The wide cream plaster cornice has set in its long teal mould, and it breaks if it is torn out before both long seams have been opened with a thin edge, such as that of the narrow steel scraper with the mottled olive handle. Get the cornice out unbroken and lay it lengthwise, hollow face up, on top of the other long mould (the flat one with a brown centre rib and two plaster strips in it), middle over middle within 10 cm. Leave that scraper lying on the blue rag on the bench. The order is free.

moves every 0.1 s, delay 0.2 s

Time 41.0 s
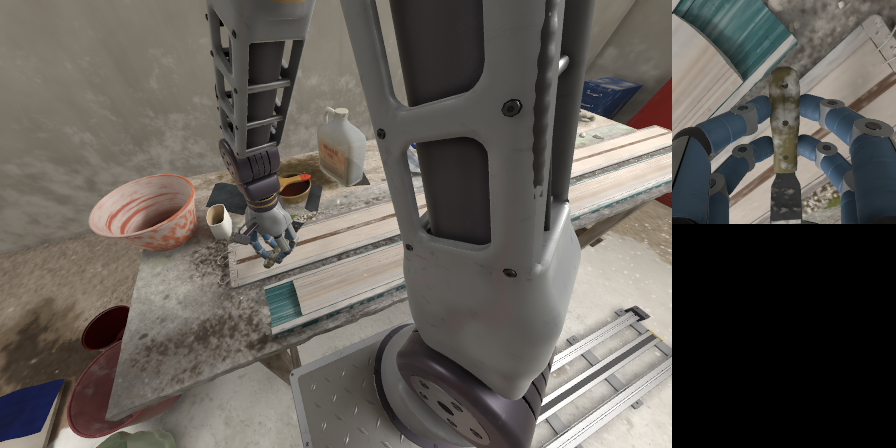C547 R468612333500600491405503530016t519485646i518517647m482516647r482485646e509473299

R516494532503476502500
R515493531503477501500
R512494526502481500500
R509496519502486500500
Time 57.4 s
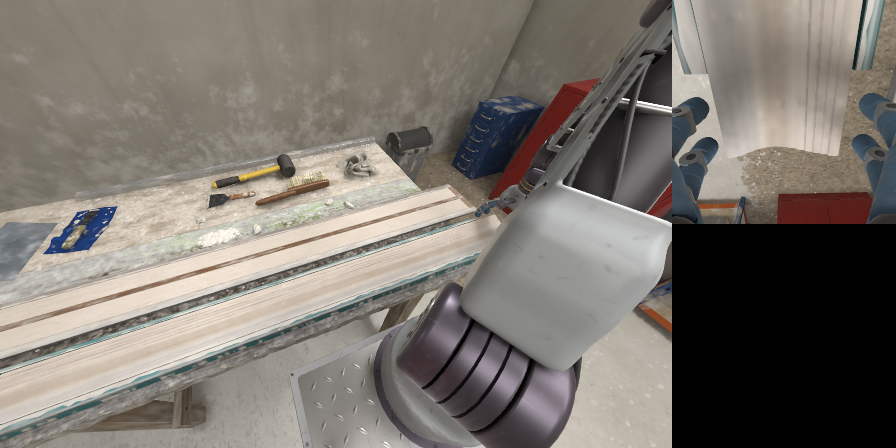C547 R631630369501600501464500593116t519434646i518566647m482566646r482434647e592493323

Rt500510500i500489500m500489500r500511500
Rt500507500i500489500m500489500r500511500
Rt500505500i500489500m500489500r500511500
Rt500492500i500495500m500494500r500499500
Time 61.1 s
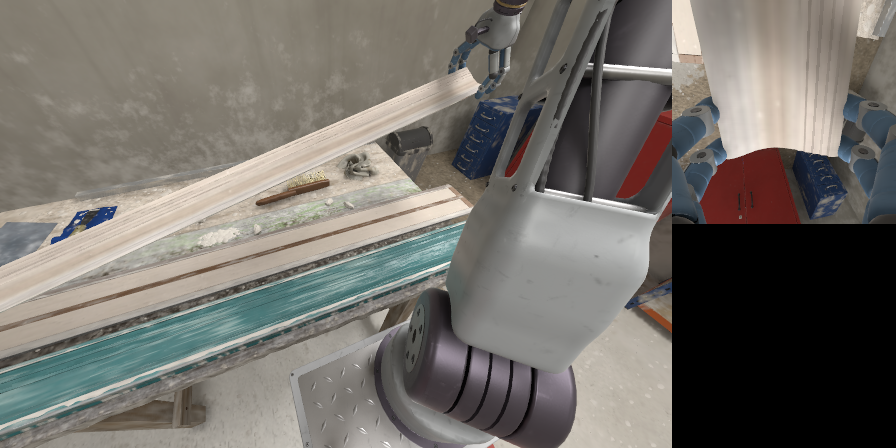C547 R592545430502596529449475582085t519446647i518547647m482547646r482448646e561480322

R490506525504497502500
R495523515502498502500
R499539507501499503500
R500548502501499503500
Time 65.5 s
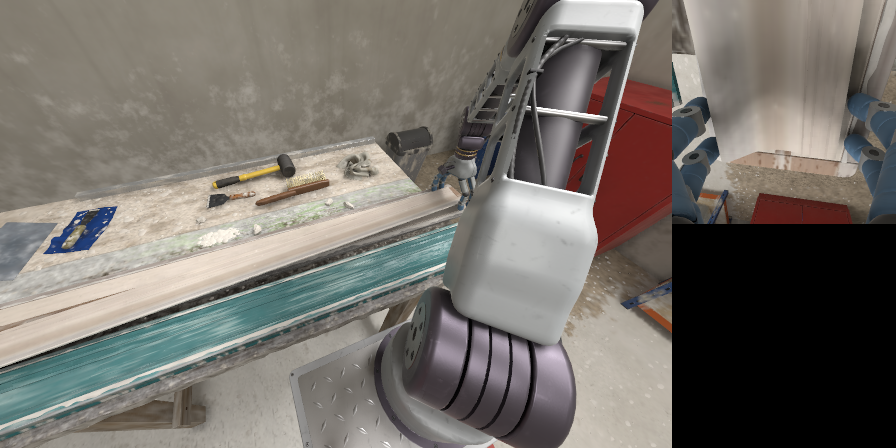C547 R604629404506599490457511589111t519435646i518563647m482561647r482436647e574503345

R491470495i500492502r500502500
R486469493
R479473491t500501500
R465482485499500500500
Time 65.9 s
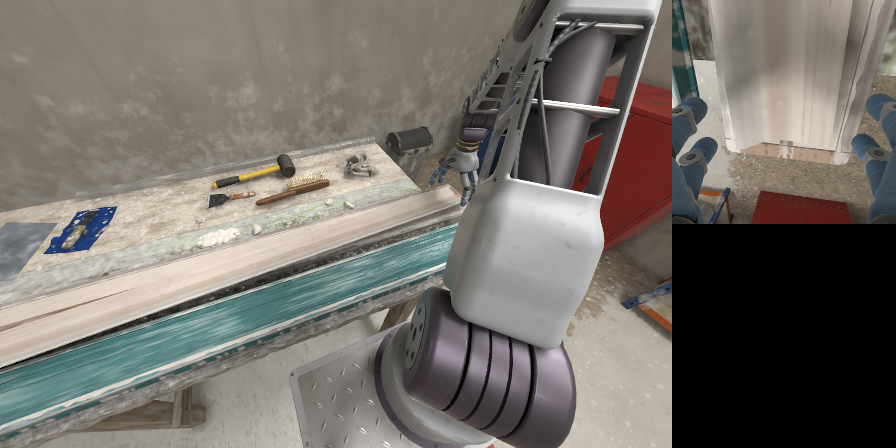C547 R601621403506599490457512589121t519433647i518570646m482566647r482434647e571498341

R451490479i500499500
R441496474
R438497472
R436498472
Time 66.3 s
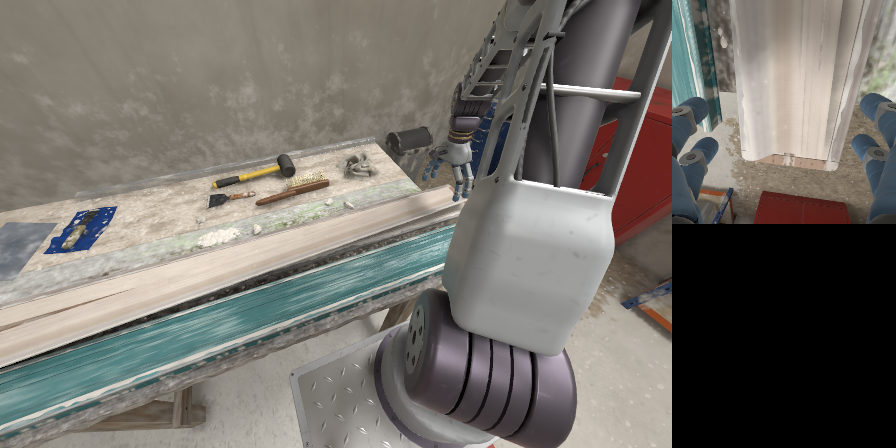C547 R588613396506599489457512589117t519434647i518567646m482566647r482434647e563489334

R436498472499500501500
R436499472
R437499472
R437498472
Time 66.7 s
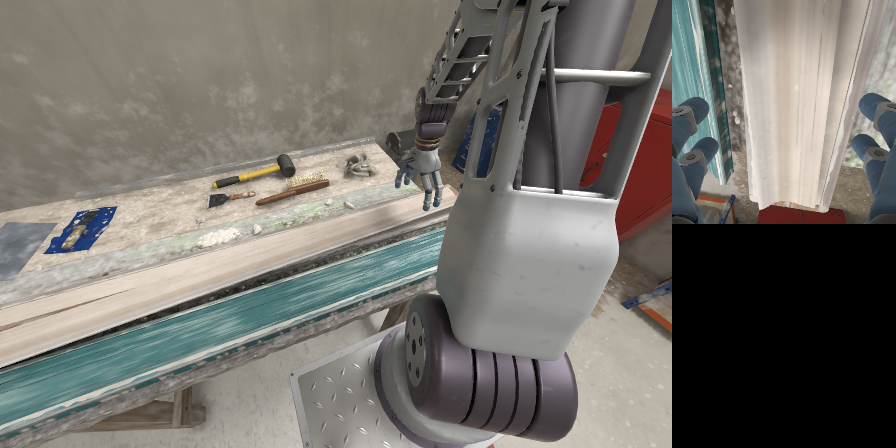C547 R562611385506599489457513589116t519434647i518566646m482566647r482434647e550481326

R437498472
R436498473499501501500
R436499472
R436498472
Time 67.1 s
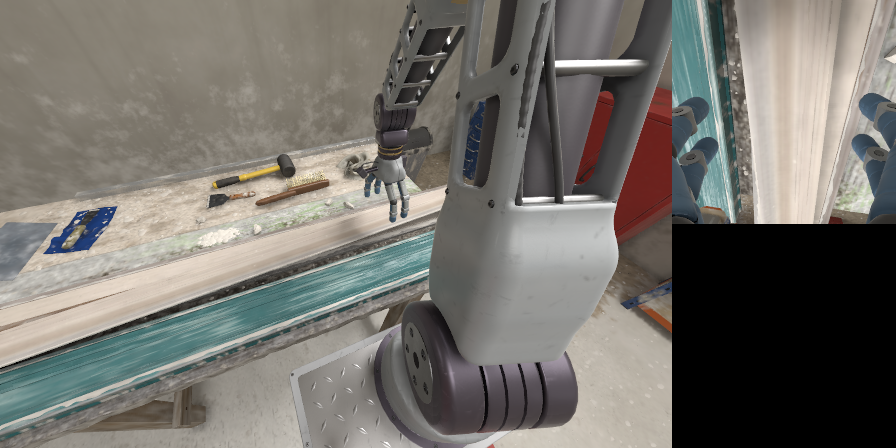C547 R536611373507599489457513589116t519434647i518566646m482566647r482434647e538476318

R436498472499500500500
R436498473
R436499473499500501500
R436498473
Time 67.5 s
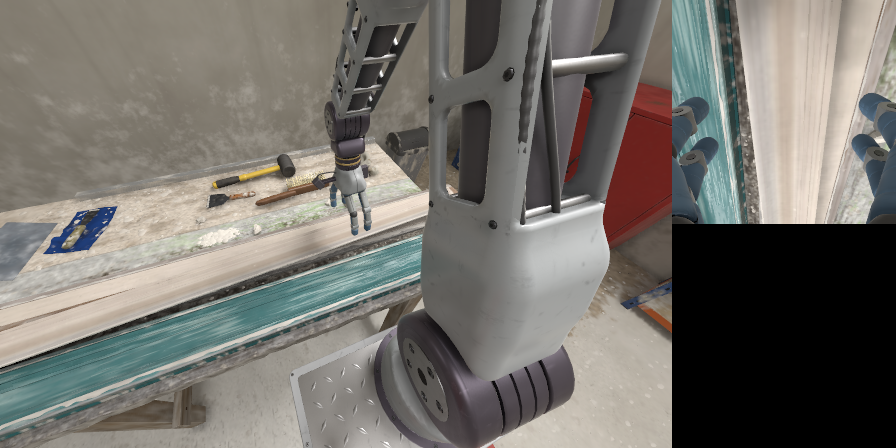C547 R510610361507599488457514589116t519434647i518566646m482566647r482434647e526474312

R436498473499500501500
R436498473
R436499473499500501500
R435498473
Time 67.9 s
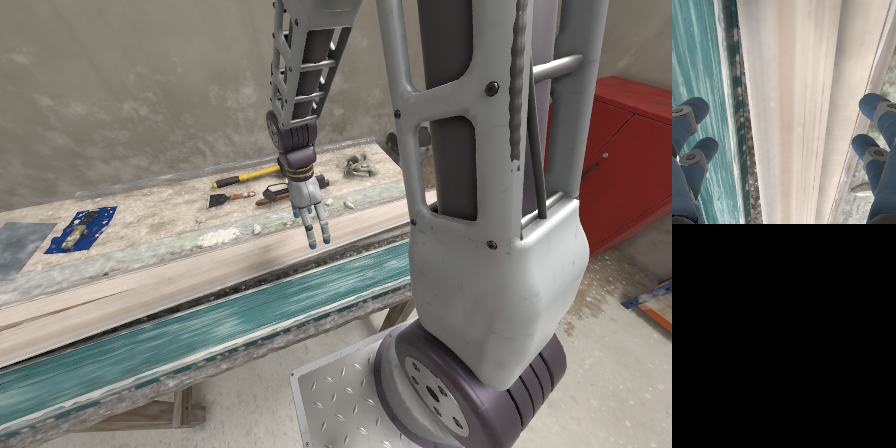C547 R483609349507599487457514589116t519434647i518566646m482566647r482434647e515474307

R435498473499501501500
R435498473
R436499473499500501500
R436498473
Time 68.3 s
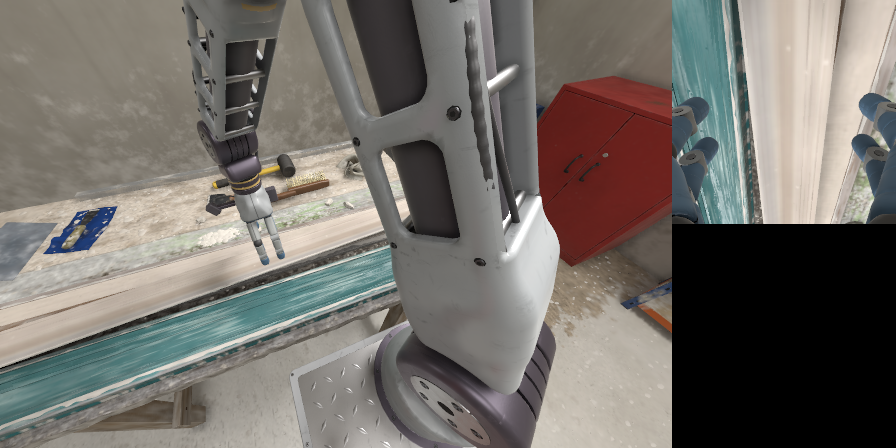C547 R457608337507599487458515589116t519434647i518566646m482566647r482434647e502477302

R436498472499500501500
R436498472
R436499472499500501500
R436499473
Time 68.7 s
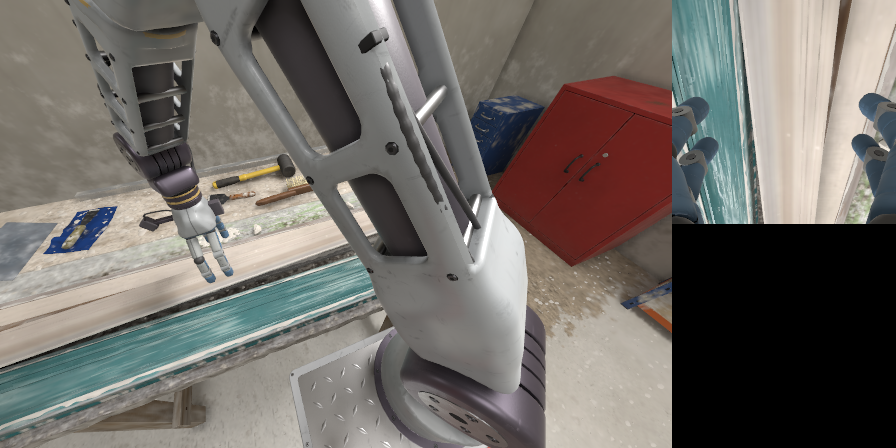C547 R431608325507599486458516589116t519434647i518566646m482566647r482434647e489483298

R436498473499500501500
R436498472
R436498472499501500500
R437499472
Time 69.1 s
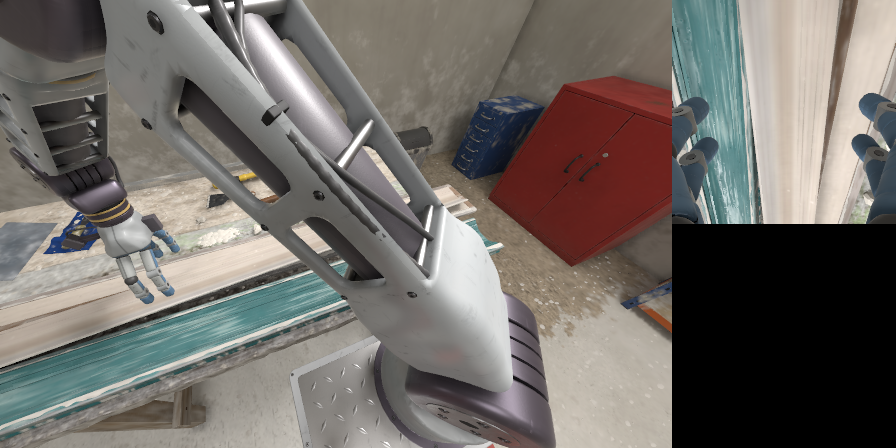C547 R405607313507599485458516589116t519434647i518566646m482566647r482434647e474492294

R439499473499500501500
R449499478
R463499484
R480499492
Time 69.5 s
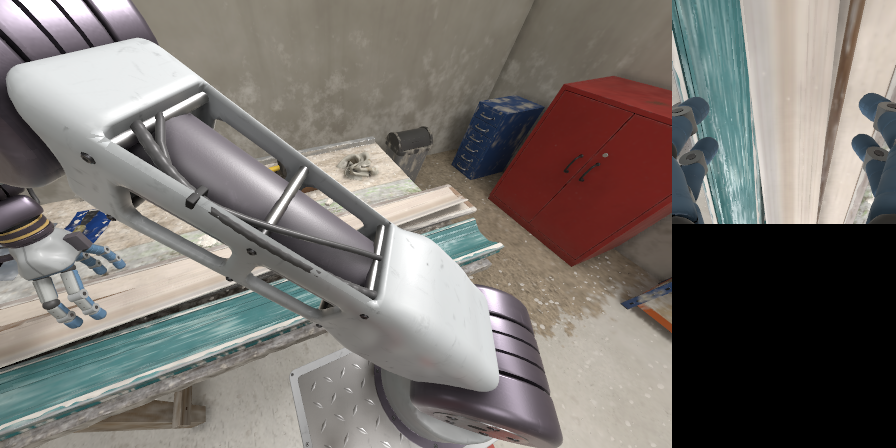C547 R379607301507598484458517589116t519434647i518566646m482566647r482434647e459507289

hold
hold
hold
R500520499
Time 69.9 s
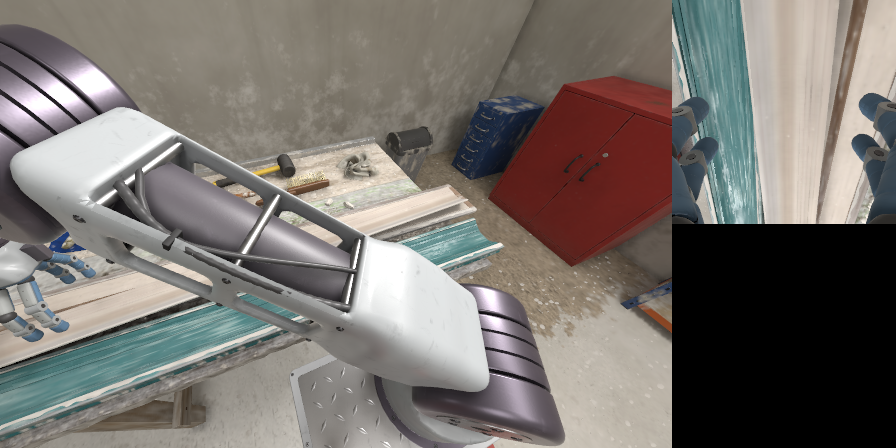C547 R369606296507598484458517589116t519434647i518566646m482566647r482434647e453516287

R500538498500501500500
R501542498
R501529497
R501523497
